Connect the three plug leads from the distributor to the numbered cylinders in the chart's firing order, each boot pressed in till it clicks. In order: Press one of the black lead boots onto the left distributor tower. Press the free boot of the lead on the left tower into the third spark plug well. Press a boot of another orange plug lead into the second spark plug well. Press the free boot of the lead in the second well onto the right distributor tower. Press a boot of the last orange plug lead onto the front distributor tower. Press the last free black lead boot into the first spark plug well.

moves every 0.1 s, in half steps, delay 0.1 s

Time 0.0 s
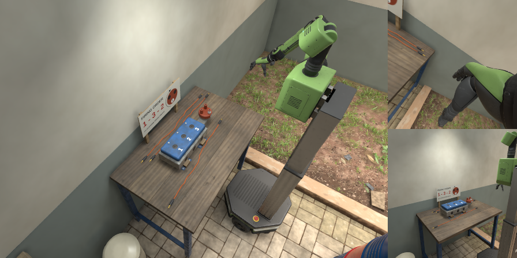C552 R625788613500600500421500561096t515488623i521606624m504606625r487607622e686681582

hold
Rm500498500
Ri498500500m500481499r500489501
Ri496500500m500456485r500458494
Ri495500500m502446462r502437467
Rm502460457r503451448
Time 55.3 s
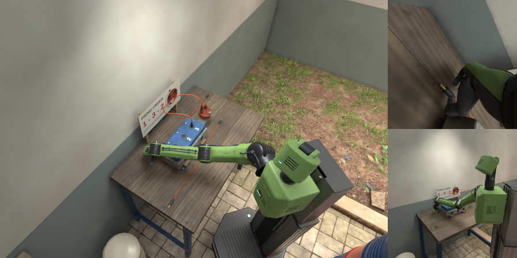C552 R443843461528594522412515546017t517525606i517569608m506544574r490540566e525791434

R502518501500500500500
R501512503t500500501
R502510501
hold
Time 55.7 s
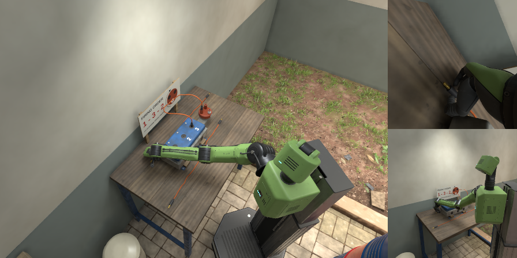C552 R443846461526594521412514546016t517525606i517569607m506544574r490540566e525792434

hold
Rt500504500i500497501
Rt500505500i500496501
hold
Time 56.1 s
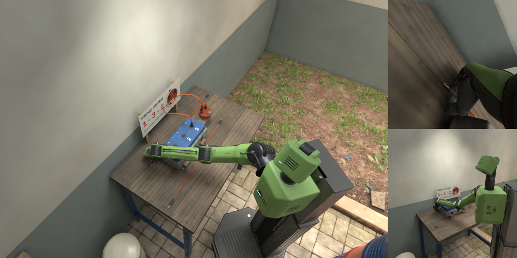C552 R443846461526594522412514546013t517527607i517567607m506544574r490540566e525792434

Ri500496501
Rt500502500i500496501
Ri500496501
Rt500503499i500495500
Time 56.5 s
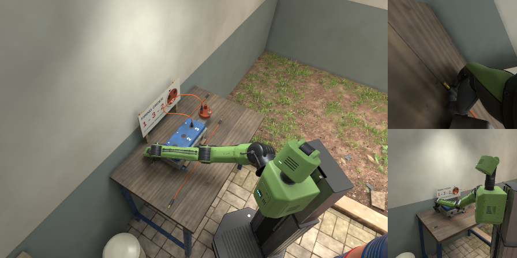C552 R443846462526594522412514546008t517530607i518563607m506544574r490540566e525792434

Rt500503499i500495500
Rt500503500i500496501
Rt500499499i500500501
Rt501501498i501498499m500500499r500500499
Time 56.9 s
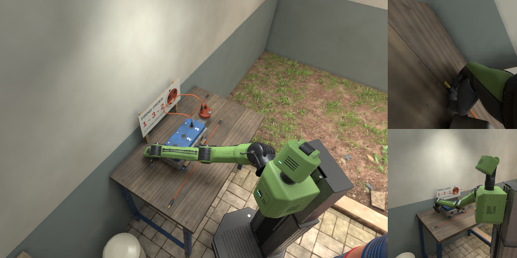C552 R443846461526594521412514546005t517532607i518560608m506544574r490540566e525792434

Rt501504497i501496497m500500497r500500497
R503508499499500497500t501505498i501495498
R496504488497502501500t500505499i500495499m500500497r500500497
R490500477495504502500t500505498m500500497r500500497
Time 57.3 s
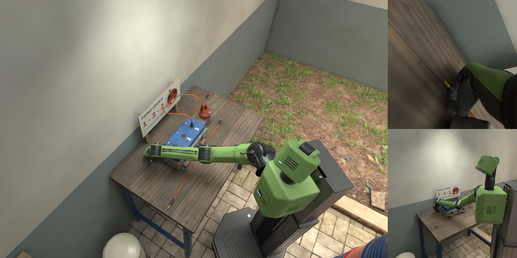C552 R443846461526594521413514546004t518533606i518559607m506544571r490540563e525791434

R480498464491508507500t500506498i501494499m500500497
R473500459487512510500i501494498m500500497r500500497
R471500454484516513500t500504498i501495498m500500497
R473500455483518515500t500502499i500497499m500500497r500501498
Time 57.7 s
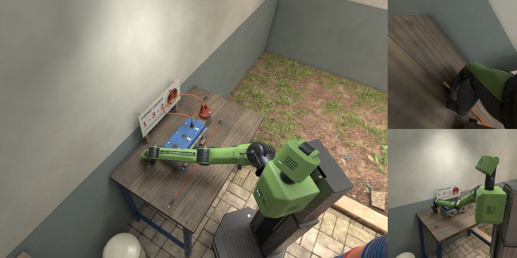C552 R438846452521597510416512552003t517533606i518559608m507544567r490540559e522791430

R472502457484518518500
R473502459484518518500r500502499
R475502460484518518500m500500501r500501500
R477502461486518520500
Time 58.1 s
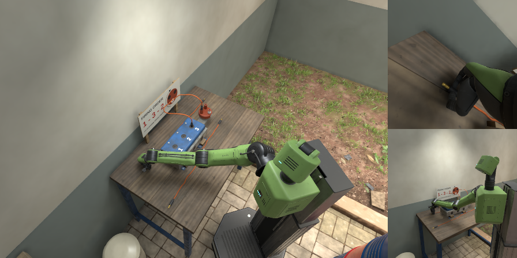C552 R432846443509600497422509562003t517533606i518559608m507544565r490542558e521791426

R480502464486516520500i501496498
R480502469486516520500t501503499
R481502471486516520500i501495497m500500498r500501499
R483502472485514522500t501502499i501497498m500500499
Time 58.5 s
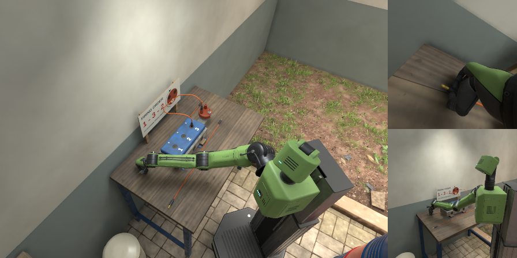C552 R427846436493599486429504570003t517533606i518559608m507544566r490542558e522793424

R484504474485514522500
R485506477485512522500m500500501r500499501
R488506480485510522500i500497499
R491508484486508520500
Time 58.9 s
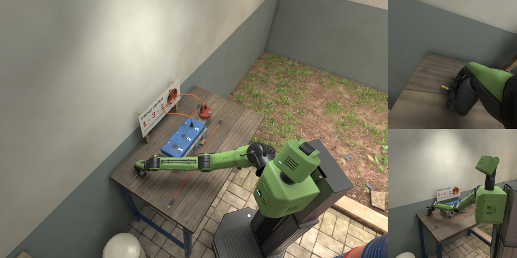C552 R423846431475594477435501576003t518533606i519559607m507544566r490542558e526797423

R494508489490506515500t500503499i500496498
R495508490491504512500i500495498m500500499r500501499
R498508495495502507500t500504499i501494498m500501498r500501498
R499508497i501494498
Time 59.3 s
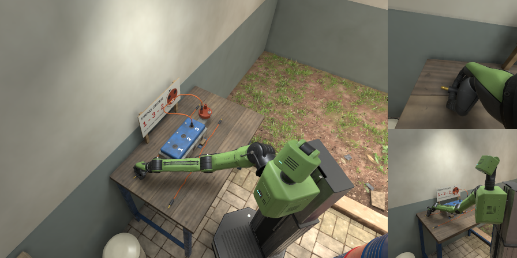C552 R421847429465590473438500578003t517533606i518559607m507544565r490543557e528799424

Rt501505498m500501498
hold
R500504500t501508497i501491496
R500490500506496491500t502515493i503485492m500499501r500500501
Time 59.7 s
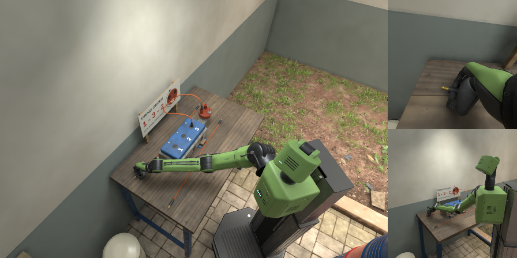C552 R421846429465590473438500578003t517534606i518559607m507545563r490543557e528799424

R500474500512490485500t503523487i505479486
R499452504519484484500t503521487i505480486r500500499
R505440510524480484500t502518490i504483489m500501498r500501498
R512430524528478489500t501513494i503486492r500501498
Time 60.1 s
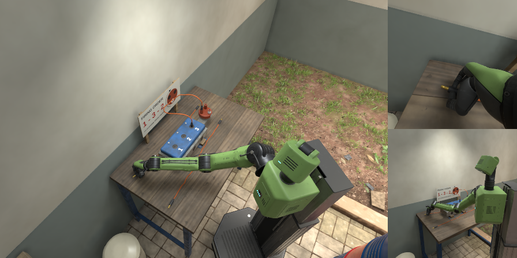C552 R422838430478596481430497572002t518534606i518559607m507545563r490543556e525796424

R518430535529478496500t501510496i503488494
R525432544530480505500t501512495i503487493
R528434548531482510500t502515492i502485490
R532436549532482512500t502513493i496488492
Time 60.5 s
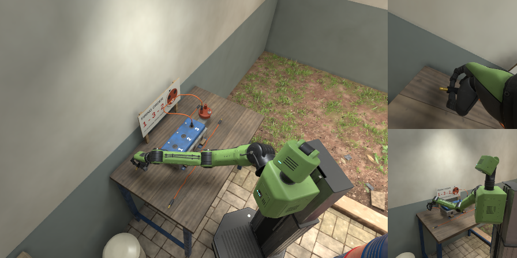C552 R427824439477597500421481558002t516534607i525557607m507546562r490544555e530797433

R538436551533484515500t504515491i497486491
R546436557533488515500t504517490i499484489m500500501
R553436562532492512500t504520488i498482487
R559442564529498509500t504522486i504480485
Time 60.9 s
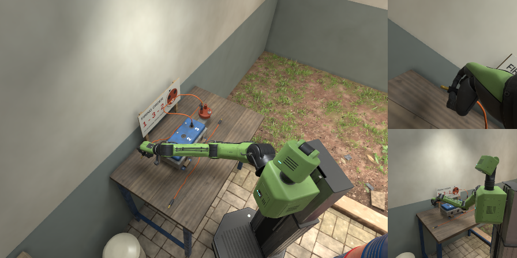C552 R436810452467592520419461544002t518534606i519558608m507546563r490544555e542795450

R564450566526504506500t504524485i505478484
R568466568522512500500
R571482571520520493500t503523486
R572496567520524488500
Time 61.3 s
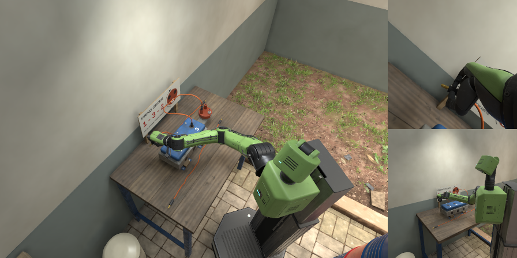C552 R451802467468587538422453542002t519535606i518558608m507546563r490544555e553783468

R569500559521524485500
R557498542523514479500
R542492525527502476500
R533488515527496474500t502521487i505479485
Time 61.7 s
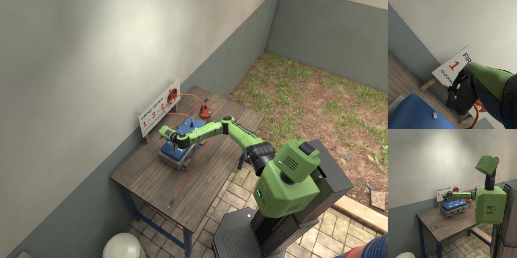C552 R463801477484582555420456541002t519535606i518558608m507546563r490544555e557774475

R530484512528494472500t501517491i504483488m500500499
R531486510528494472500t501513494i503486491m500500498r500501499
R531486510526494472500t500510496i502489493m500500499r500500499
R535488509526496472500t500510495
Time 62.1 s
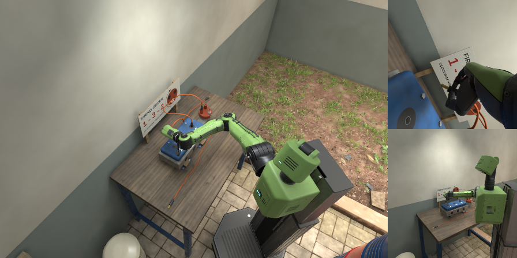C552 R470798479496571570411466530003t519534607i518558608m507546561r490544555e558770477

R537488510526498472500m500500501r500499501
R542486512525502469500
R547488512525504469500
R555490513524508471500
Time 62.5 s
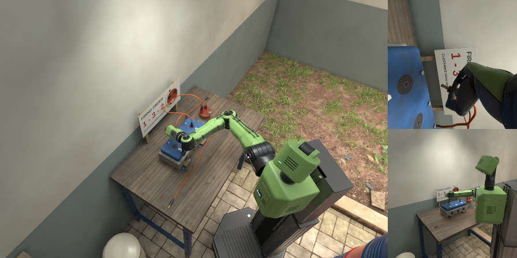C552 R480795482510557582405481525003t519534606i518558608m507546562r490543555e559766479

R561494515525508473500
R556512516523502481500t501514493i503487491
R545532516520494488500t501516492i503484490
R527542508511486494500t501518490i504482488
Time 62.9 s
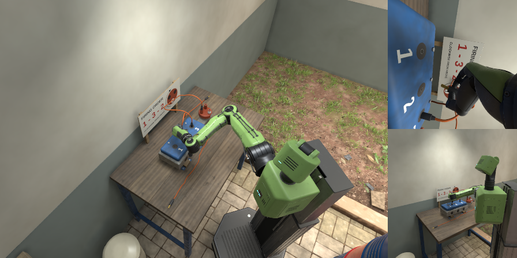C552 R491796486518540590403491523003t519534606i519558607m507546562r490543555e560756482

R508540501501484496500t502521488i504481486
R499526497498490499500t502523487i504479484
Rt503523486i505478483
Rt502520489i504481486
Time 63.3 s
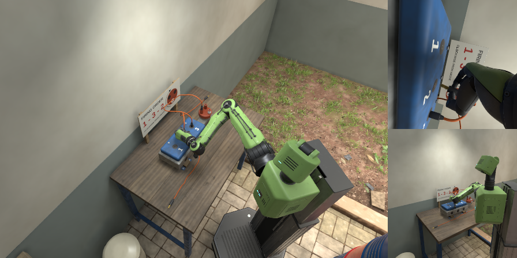C552 R492802486511539592401492515002t518534606i519558608m507546562r490543555e559750483

Rt501515492i503484489m500500499r500501499
Rt500510495i502488492
Rt500510496i502488493
hold
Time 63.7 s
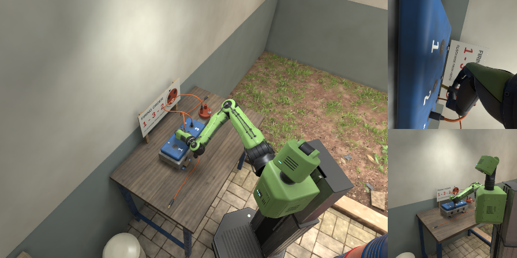C552 R492802486511539591401492515003t518533606i518558608m507546561r490544555e559750483

hold
R500500500505494498500
R501500498512488496500t501511495m500500501r500499501
R501500496516484493500
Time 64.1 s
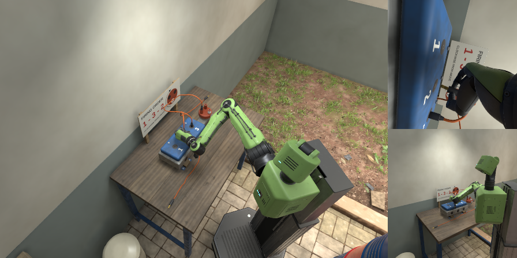C552 R492802486508535593401493511003t518533607i519558608m507546561r490544555e556745483

R500502496516486491500t501513494i502487492
R501502498516488491500t502515493i503485490
R501502498514490492500t501512494i501487491
R501506498509494495500t502511495i500489492
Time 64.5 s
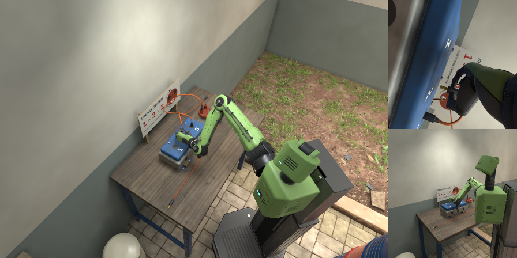C552 R492802485500524597400498501003t517533606i519558608m507546562r490543556e546736479

R503510499503496497500
R502514501500496500500
R500514500500496500500i497489493
R498516499500496500500
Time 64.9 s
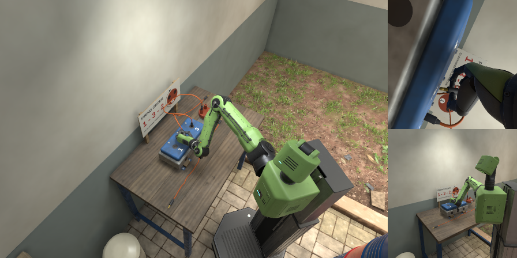C552 R492805485497522597400499497003t517533607i524557607m507546562r490543556e542734476

R500516500498496499500
R502518501487502499500t505513494i500487491
R503522503479506498500t507515493i501485490
R502526505483504500500t509517491i503483488
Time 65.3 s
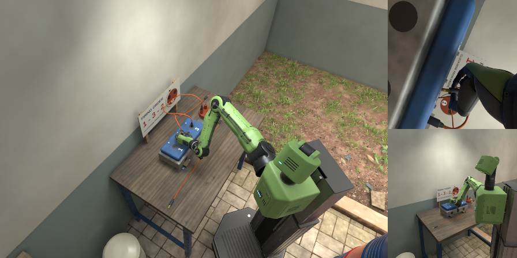C552 R492807485498529596400499498002t512534606i518559608m507546562r490543556e546736478

R504528506492498499500t507520488i504481488
R503526503t508521487i505480486
R504524501t510522486i505478484
R508522501498498499500
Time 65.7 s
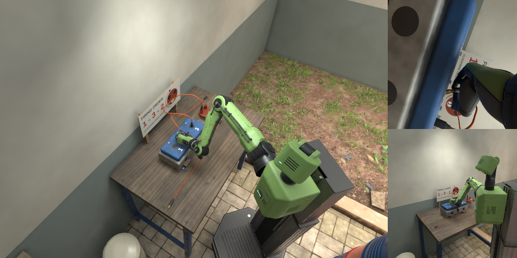C552 R491810486497532595400499498000t507537603i518558607m507546562r490543556e545736478

R511520500t513520488
R510514497500498500500
R508510497
Ri504482487
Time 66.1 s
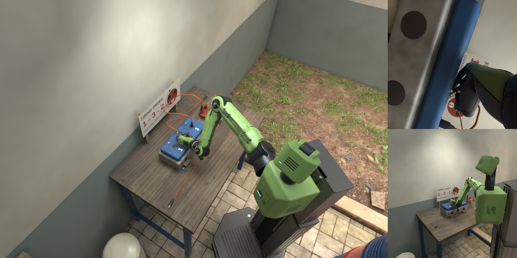C552 R492812485496533594400499497000t503538603i520555606m507546562r490543556e543735477

R502506501
R502506501
hold
hold
R502500501
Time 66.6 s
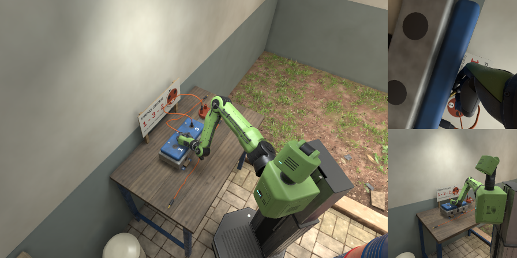C552 R493812485496533594400499496000t502538603i519555607m507546562r490543556e543735477

R502494501500502500500
R500488500500504500500
R500482500500504500500
R500478496500504500500t516518489i504483487
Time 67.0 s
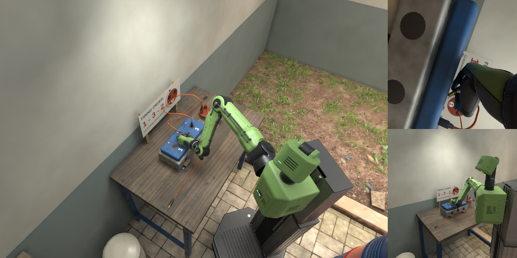C552 R493810485498533594400500498000t504538604i519556608m507546562r490543556e548737479

R498476493500504500500t516520487i504481485
R495478491
R494482493502502501500i505480484
R497488497t513519487i504481485
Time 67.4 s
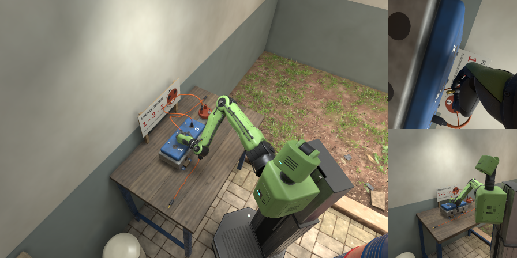C552 R492806484501533594400500501000t507537604i519557608m507546562r490543556e552740481

Rt511515491i503484489m500500499r500501499
Rt510511494i503487492
Rt507509495i502489493
Rt505509495
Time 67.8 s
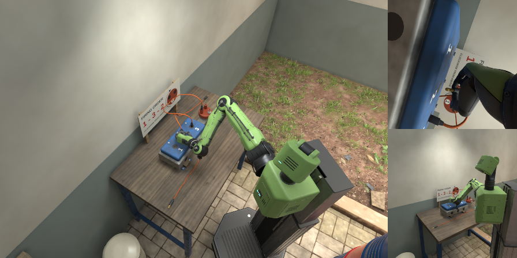C552 R492805483501533595400500501001t513536605i518559609m507546561r490544555e552740481

Rm500500501r500500501
hold
hold
R500500500t502510495r500499500
